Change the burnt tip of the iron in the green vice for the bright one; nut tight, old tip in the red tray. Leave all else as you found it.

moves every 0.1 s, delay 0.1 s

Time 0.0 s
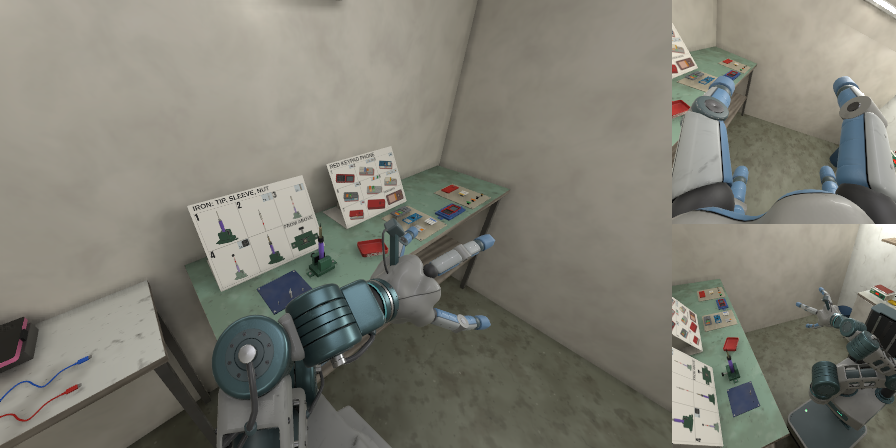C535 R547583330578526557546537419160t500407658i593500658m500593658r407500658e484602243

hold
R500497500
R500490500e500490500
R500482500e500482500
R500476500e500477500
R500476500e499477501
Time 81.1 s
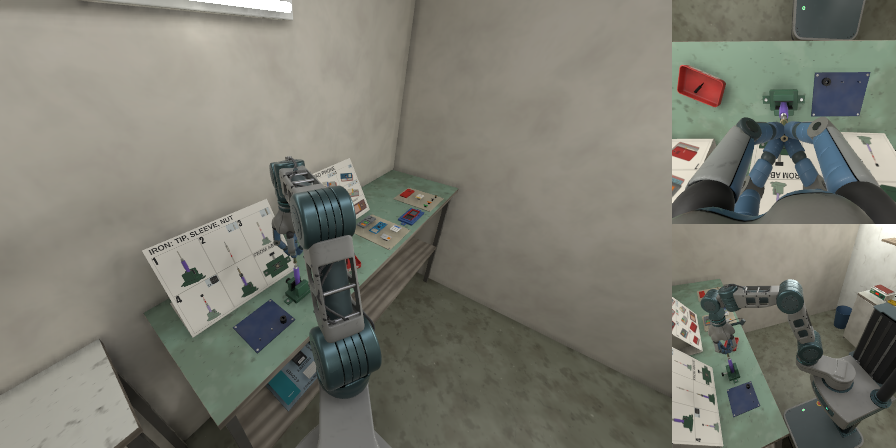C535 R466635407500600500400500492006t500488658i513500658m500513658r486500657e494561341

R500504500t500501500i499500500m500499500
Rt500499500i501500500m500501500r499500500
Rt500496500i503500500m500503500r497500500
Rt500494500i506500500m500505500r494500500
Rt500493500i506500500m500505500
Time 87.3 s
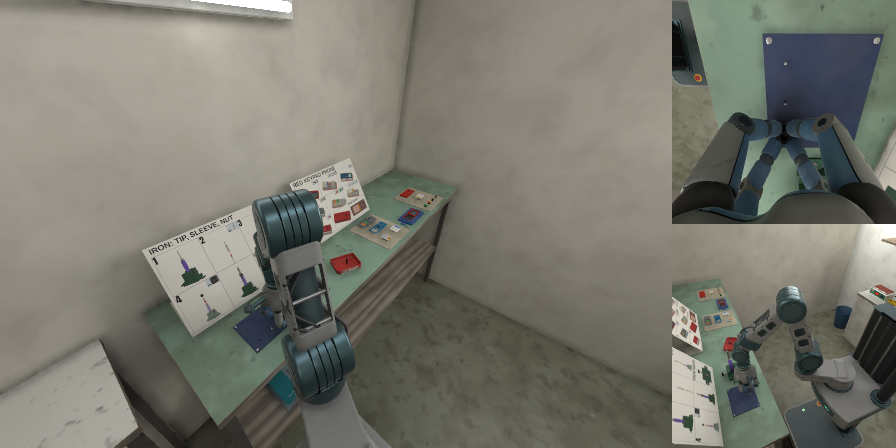C535 R457679377501600500491500600015t500483656i517500657m500517657r484500657e480560335

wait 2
R500492500
R500484500
R500476500
R500469500
R500458502
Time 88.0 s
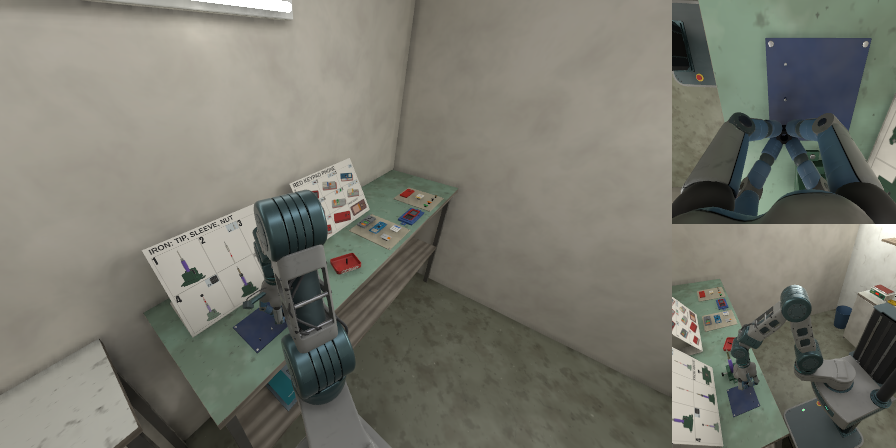C535 R457673377500600500491500600015t500483656i517500657m500517657r484500657e482558331

R501450503
R502446506
R503446508
R503446511
R504447514
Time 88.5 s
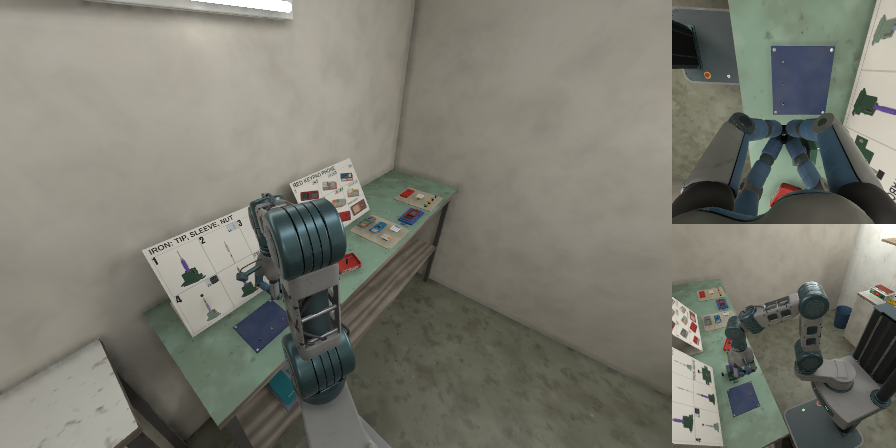C535 R458644380500600501491499600015t500483656i517500657m500517657r484500657e489556318

R506451522
R509458532
R512470541
R513481546
R512493542
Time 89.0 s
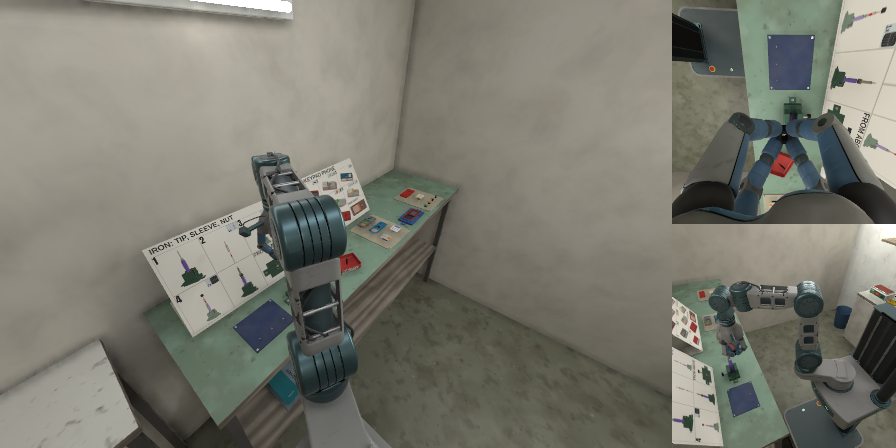C535 R462623393500600500491500600015t500483656i517500657m500517657r484500657e489557326

R510503533
R506511520
R503513510
R501509503
hold
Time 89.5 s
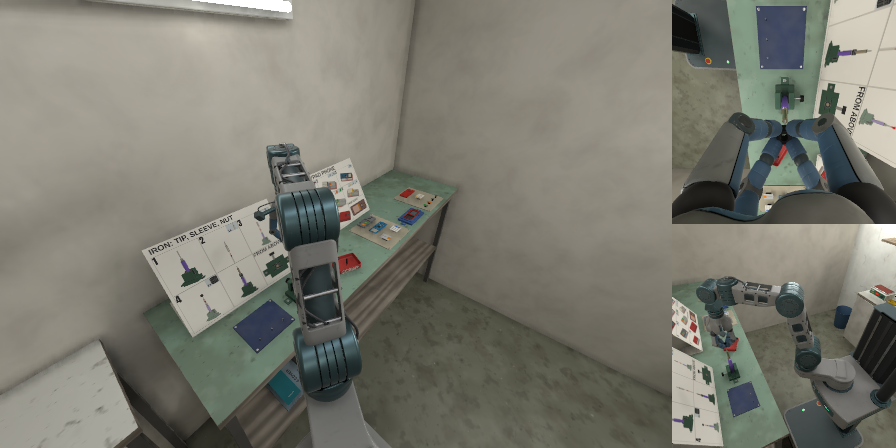C535 R466624407500600500491500600015t500483656i517500657m500517657r484500657e487560338

hold
hold
R499508501
R499516501
R500520501
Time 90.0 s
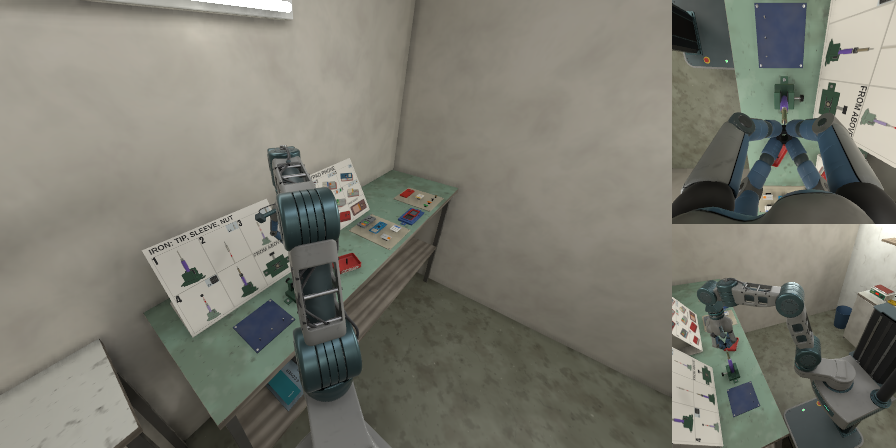C535 R466627407501600500491500600015t500483656i517500657m500517657r484500657e487560339

R500518500
R500515500
R500511500
R500507500
R500503500501497500500
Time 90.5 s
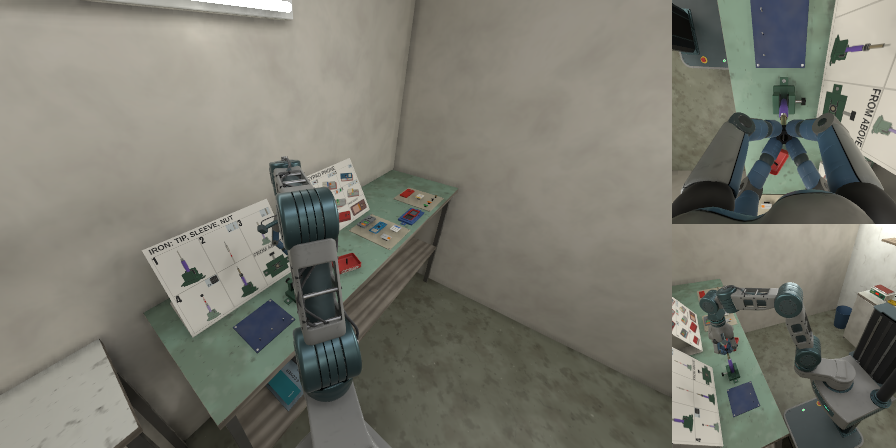C535 R466635408501600500491500600015t500483656i517500657m500517657r484500657e487560339

R500500500501481500500e507500501
R500500500500464500500
R501501500499454500500
R500501500500450500500
R499501500500448500500
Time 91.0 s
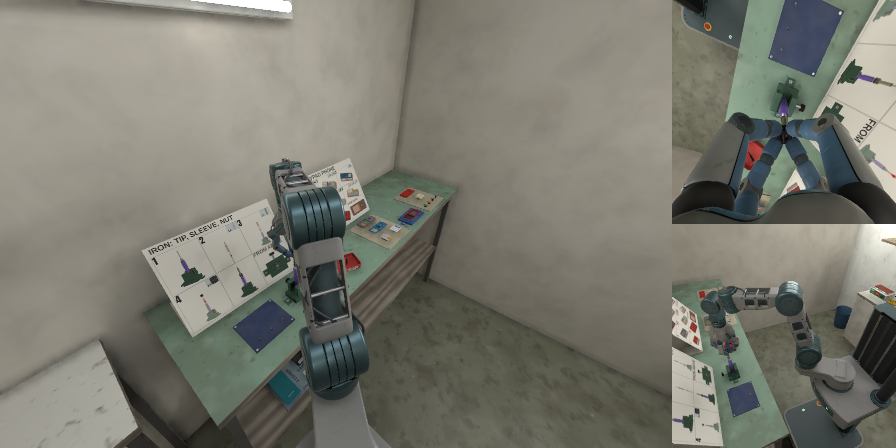C535 R466636408500600500449500586015t500483656i517500657m500517657r484500657e490561340

R500501500500448500500
R500501500500448500500
R500501500500448500500
R500502500500449500500
R500503500500449500500t500511495i478500488
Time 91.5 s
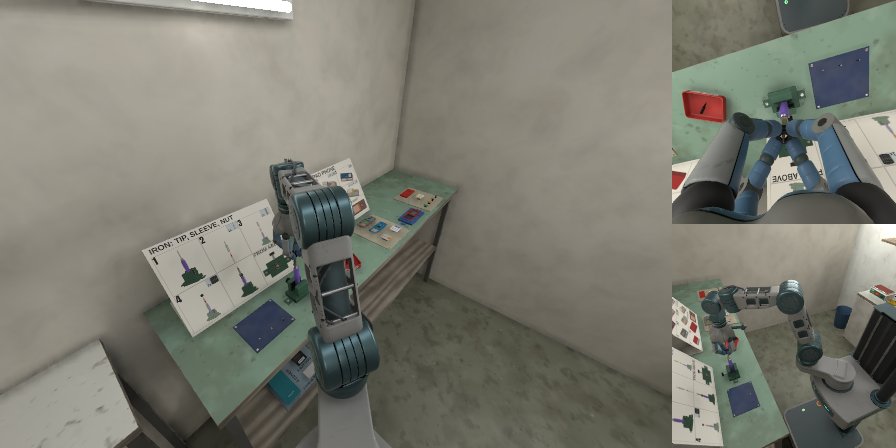C535 R466636408500600501400500499015t500483656i517500657m500517657r484500657e494561341

R500503500500450500500
R500503501500455500500
R500503501500473500500
R500503500499490500500
hold
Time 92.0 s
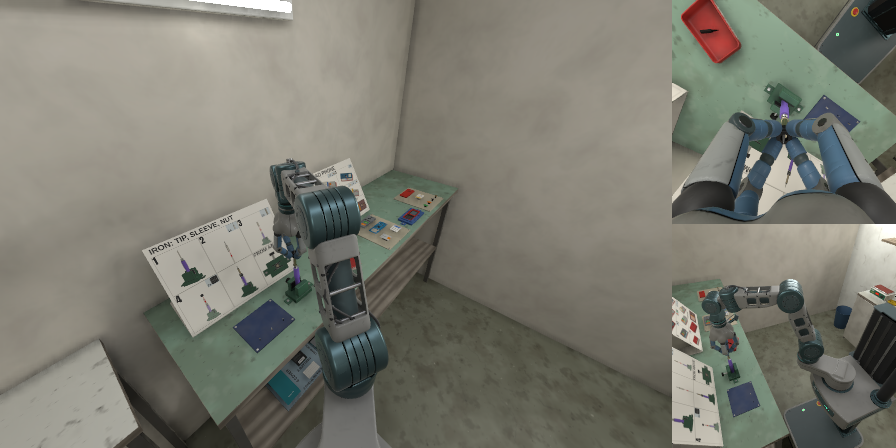C535 R466636408499600501424500435015t500483656i517500657m500517657r484500657e495562342

hold
R500497500500501500500
R500491500
R500482501
R500476500
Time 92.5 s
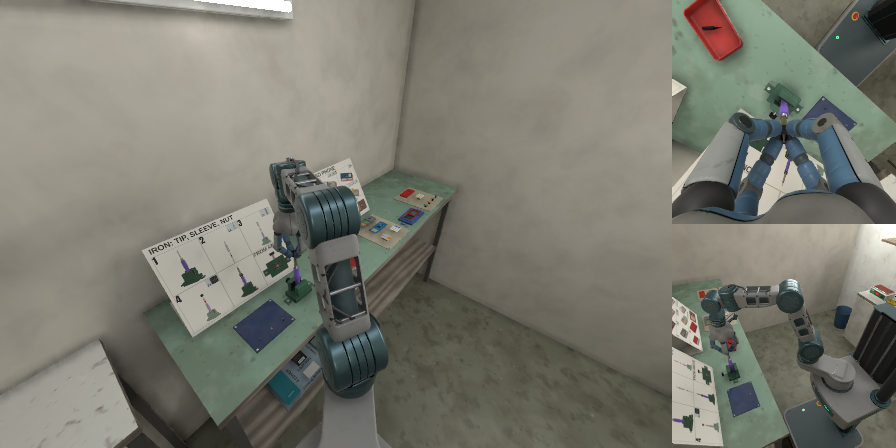C535 R466634407499600500425500434015t500483656i517500657m500516657r484500657e496561342

R500479500
R500485500
R500492500
hold
hold
